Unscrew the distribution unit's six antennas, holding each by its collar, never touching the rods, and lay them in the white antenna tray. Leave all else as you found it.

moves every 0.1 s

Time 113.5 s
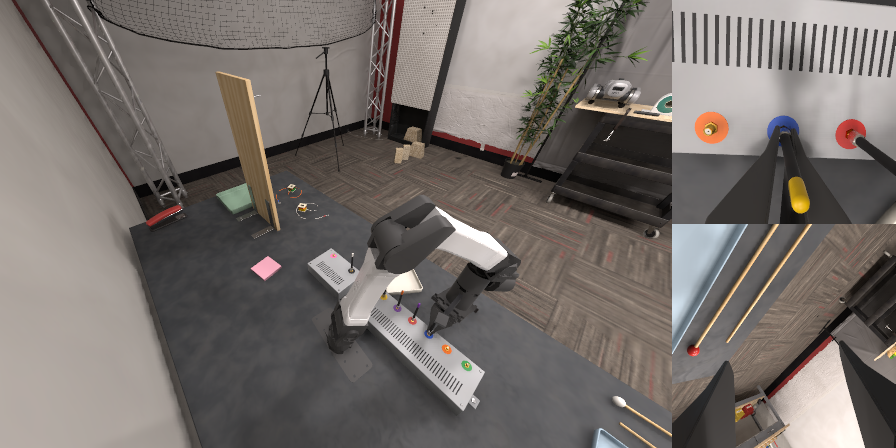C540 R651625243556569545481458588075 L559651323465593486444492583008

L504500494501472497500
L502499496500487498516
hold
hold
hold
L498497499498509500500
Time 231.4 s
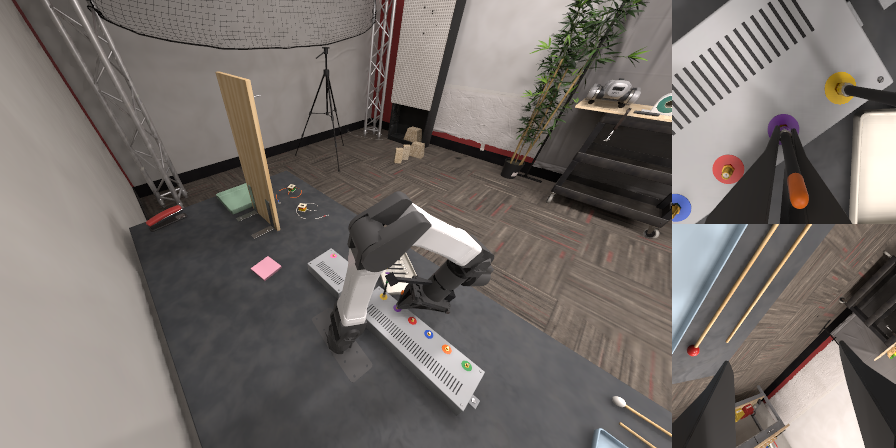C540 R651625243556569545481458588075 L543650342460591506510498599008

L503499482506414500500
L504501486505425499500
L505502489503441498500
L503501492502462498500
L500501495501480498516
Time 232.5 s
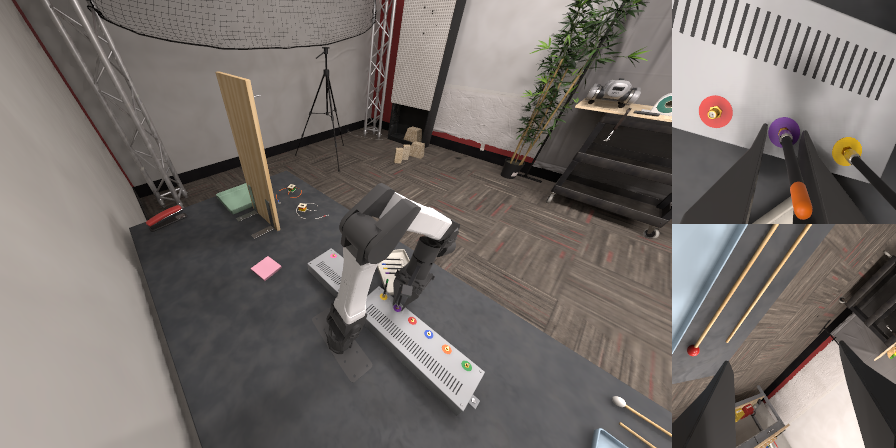C540 R651625243556569545481458588075 L542650340469592477426492567024

L495492511495558504500
L498494515495574502500
L501495517496581500500
L504496518496584500500
L507497518496585501500
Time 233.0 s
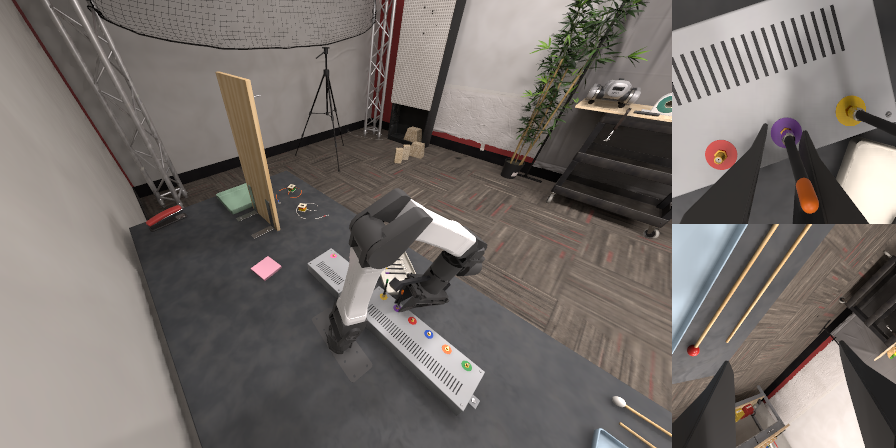C540 R651625243556569545481458588075 L542650341459591499489496599024

L508498517496586501500
L510500516496586502500
L512502514496587503500
L514503511496587504500
L514504508497588505500
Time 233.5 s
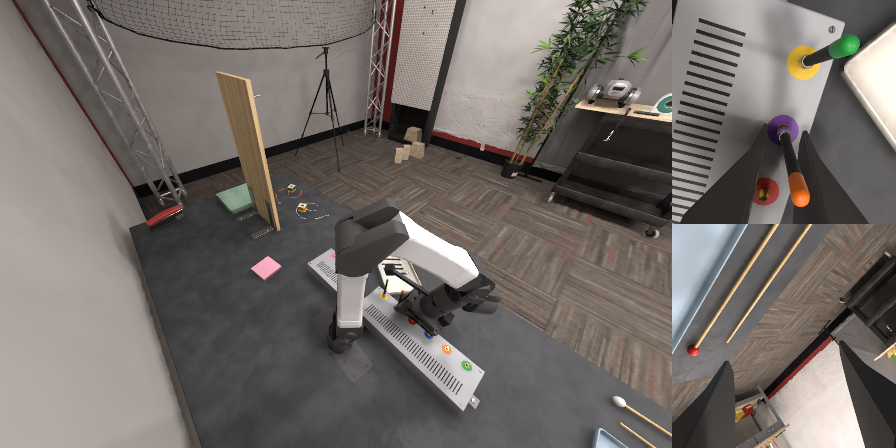C540 R651625243556569545481458588075 L543650343472592528575503566024

L514505505496589506500
L513506503496587507500
L510507500495575505500
L506508499494559504500
L502506499496537503500
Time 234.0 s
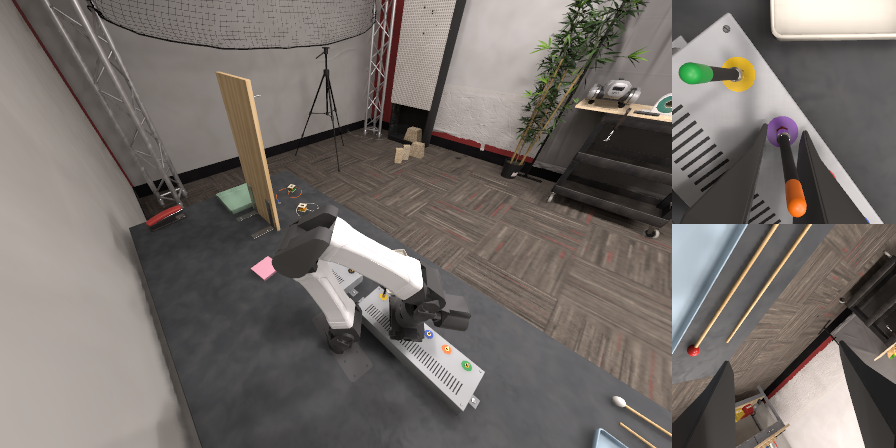C540 R651625243556569545481458588075 L543653344498594535599507485024

L498505500498518503476
L498504500499507502500
hold
hold
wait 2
L498498501503482497500
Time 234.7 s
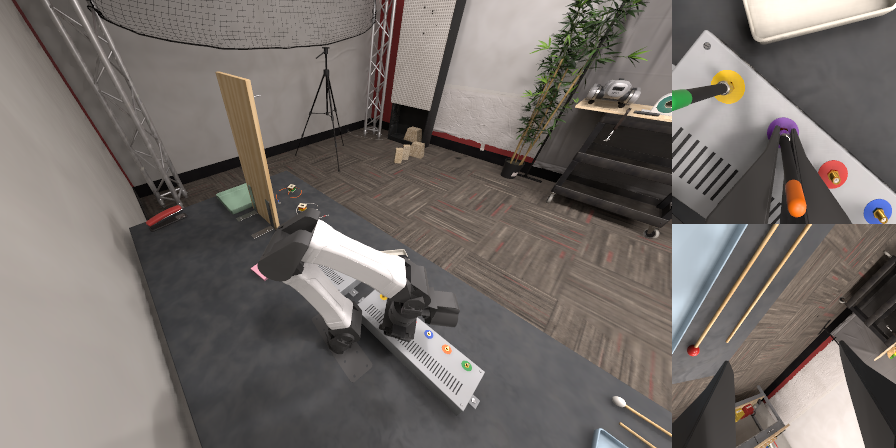C540 R651625243556569545481458588075 L543652344502594534595509470008

L496492502506463495500
L492492499507440495500
L487493495506423496500
L486494493506416497500
L485494490506413497500
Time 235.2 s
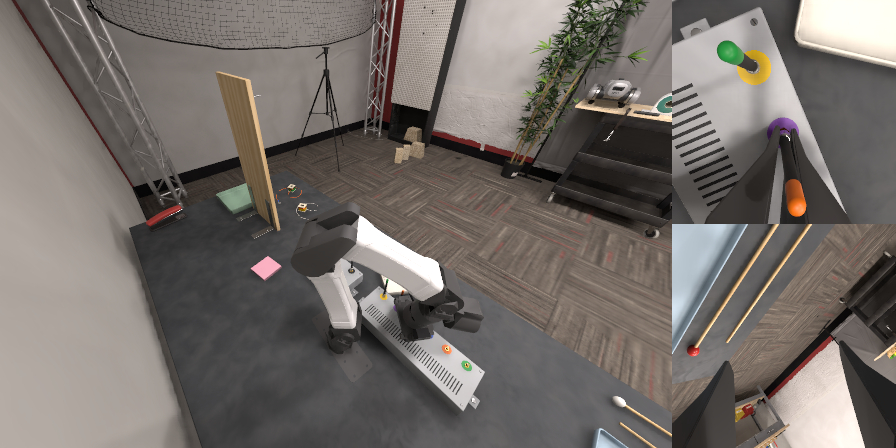C540 R651625243556569545481458588075 L543651344488592537599508514008

L487494487507413498500
L488494485507413500500
L491495484507413501500
L494496483507413501500
L497496482507413501500
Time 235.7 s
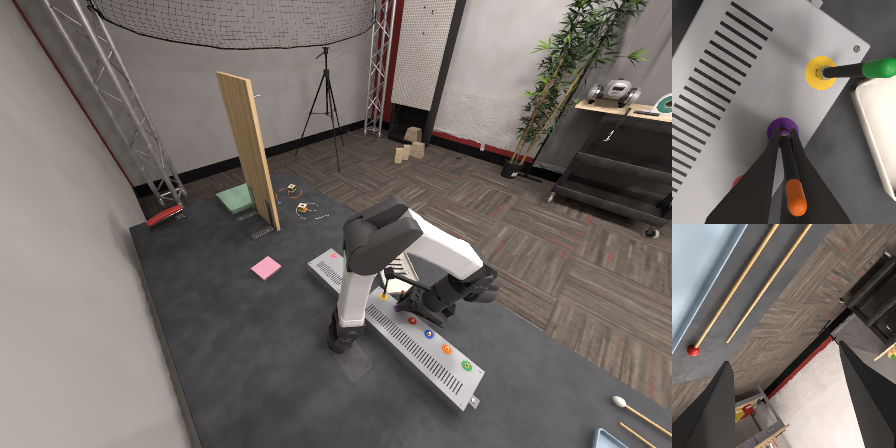C540 R651625243556569545481458588075 L542650343461591515537501593008

L500497482507413502500
L503498482506413501500
L505500483506414499500
L507501486505425498500
L507502491504441498500
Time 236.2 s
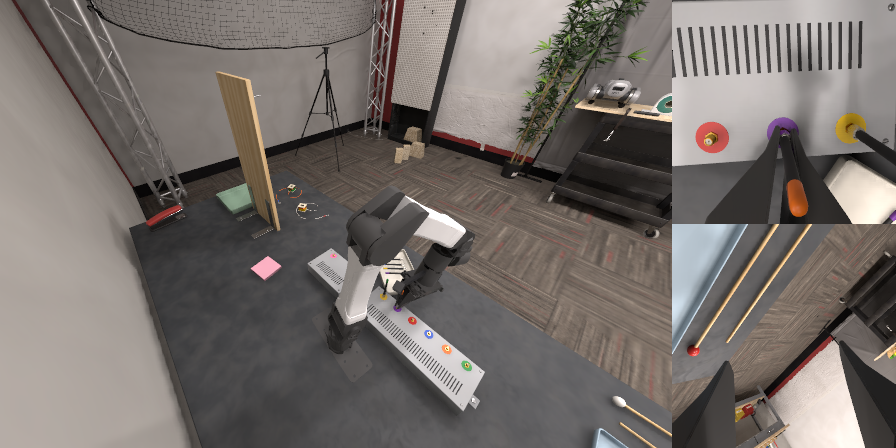C540 R651625243556569545481458588075 L542650341463592484447494584008

L505501494
L502501497502480497516
L502500498502492498500
L501500498501497498500
hold
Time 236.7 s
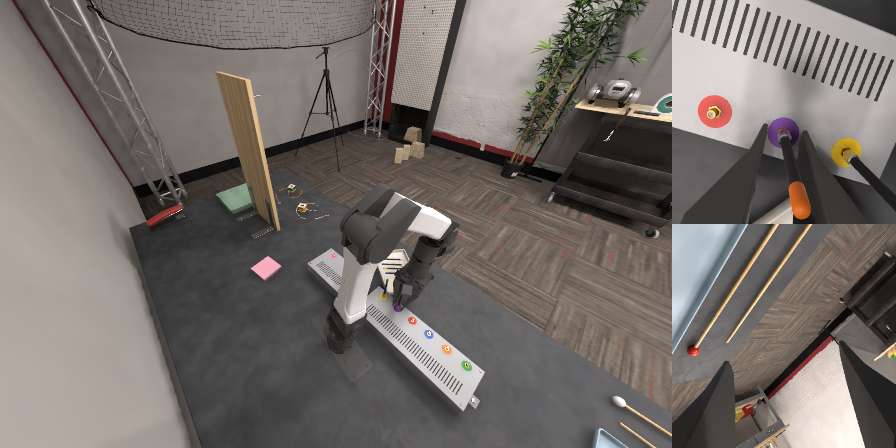C540 R651625243556569545481458588075 L542651340469592476425492565024

L500499499500502498500
L496496503498518501500
L493492507496538504500
L494492512496559503500
L498493515496574502500
L502495518496582500500
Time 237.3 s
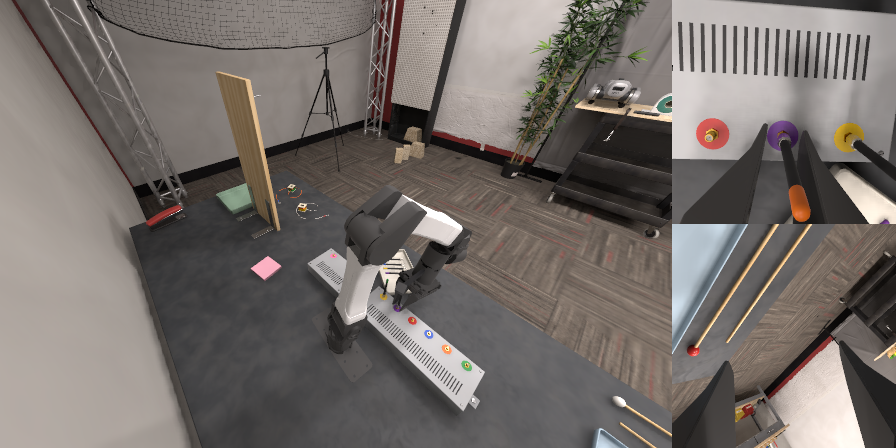C540 R651625243556569545481458588075 L541650341462592487454493588024

L504497518496585501500
L507497518495586501500
L509498517496586502500
L510499515496587502500
L513501513496587503500
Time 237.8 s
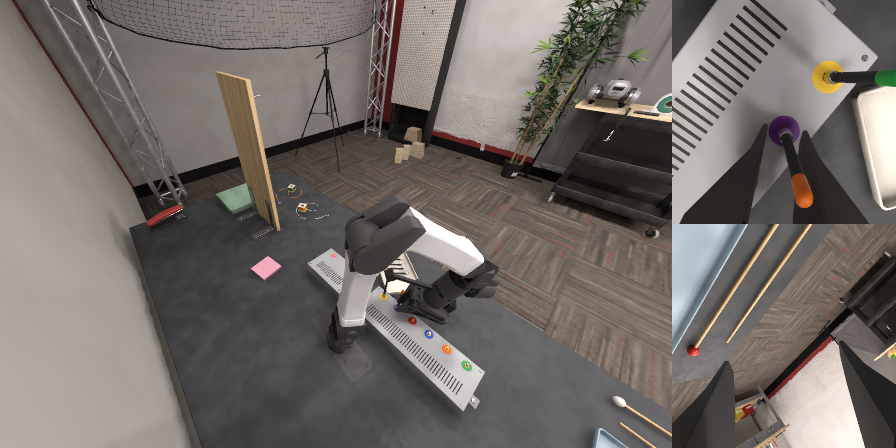C540 R651625243556569545481458588075 L542650343464591518545500589024

L514502511496587504500
L515503508497588505500
L514505505496589506500
L513506502496588507500
L509508499495576506500
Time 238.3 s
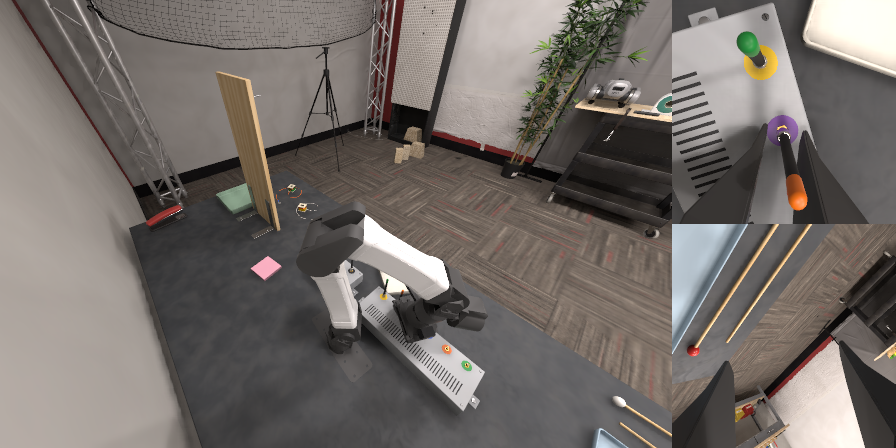C540 R651625243556569545481458588075 L543652344489593535599507514024

L505509498494559504500
L501507499496536504500
L498505500498518503476
L498504499499507502500
hold
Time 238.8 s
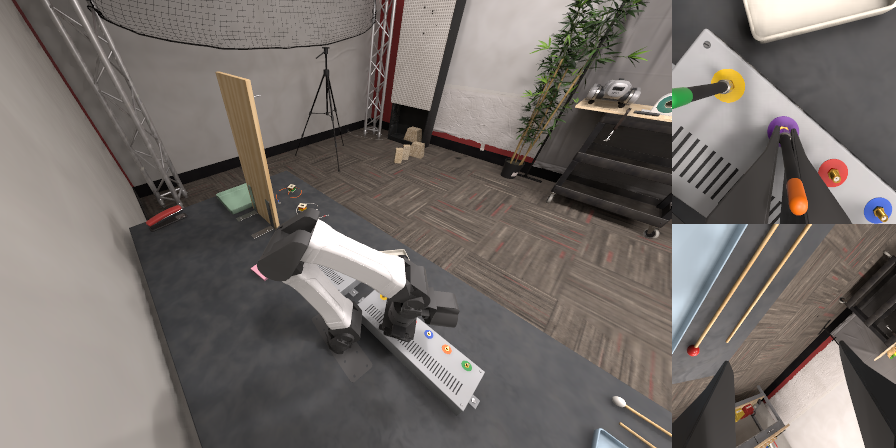C540 R651625243556569545481458588075 L543652344502594534595509470008

L498505499
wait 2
L497498501503482497500
L496492502506463495500
L491492500507440495500
L487493496506423496500
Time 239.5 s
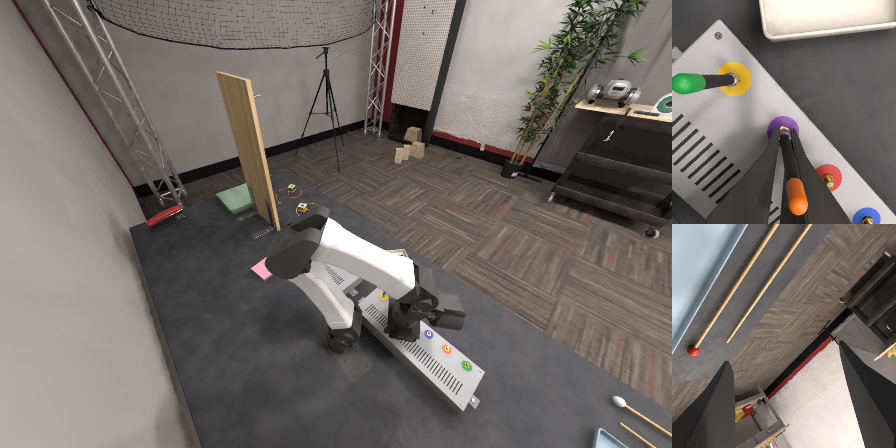C540 R651625243556569545481458588075 L543651344497593536599508488008

L485494493506415497500
L486494490506413497500
L486494488506412499500
L488494486507413500500
L490495484507412501500
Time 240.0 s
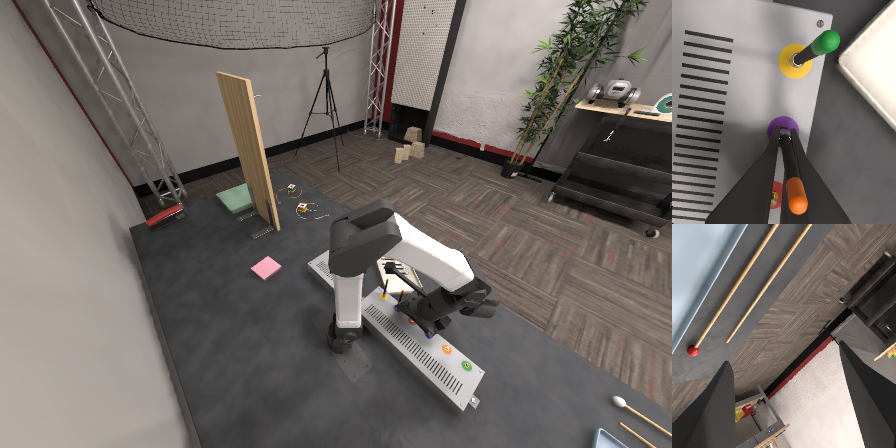C540 R651625243556569545481458588075 L543650343472592528576504565008

L493495483507412502500
L496496482507412502500
L499497482506412503500
L502498482506412501500
L505500482506414499500
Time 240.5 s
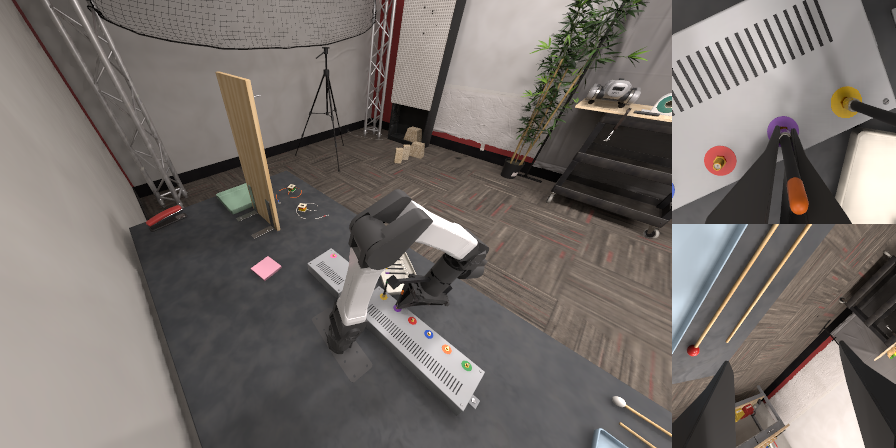C540 R651625243556569545481458588075 L542650342459591499490497599008

L506501486505425498500
L506502490504440498500
L504501493503462498500
L502500496502480498516
L501500497
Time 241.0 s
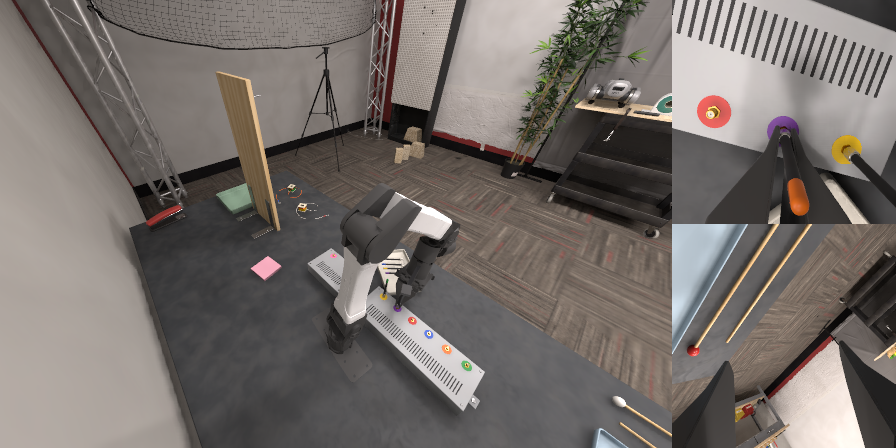C540 R651625243556569545481458588075 L542651340469592477426492566008

L501500497500496498500
hold
L500499498500501498500
L497496502498517501500
L493492507496537504500
L492491511495558504500
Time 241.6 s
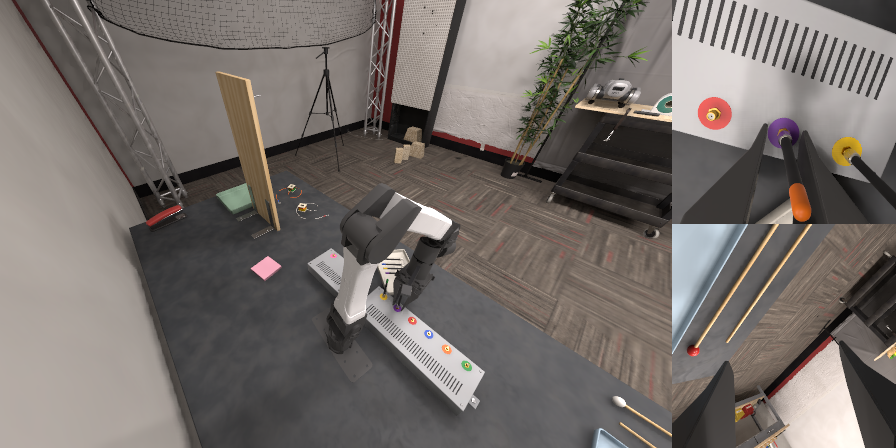C540 R651625243556569545481458588075 L542650340468592478429492570024

L494491515494573503500
L499494517495581501500
L503496518495584500500
L507497518496585501500
L509499516496585502500
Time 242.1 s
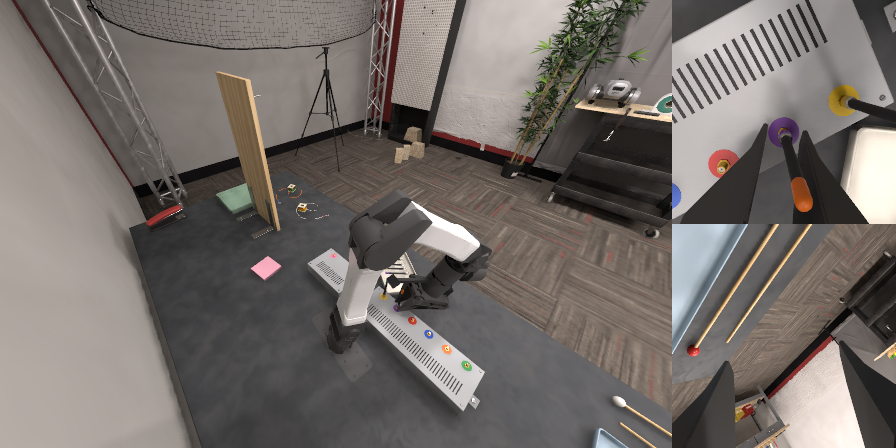C540 R651625243556569545481458588075 L542649342459591505506497600024

L510498516499585506500
L512497516502585510500
L515497514507585512500
L517497512511584512500
L519497509514585510500
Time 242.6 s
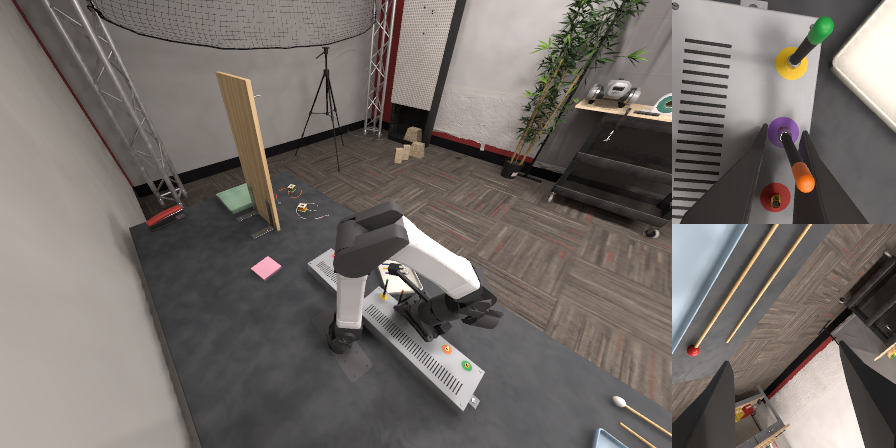C540 R651625243556569545481458588075 L543650344470589535580502560024

L520498506515583508500
L517498504513573505500
L513499502511558502500
L508499503508536501500
L502499503505518500500
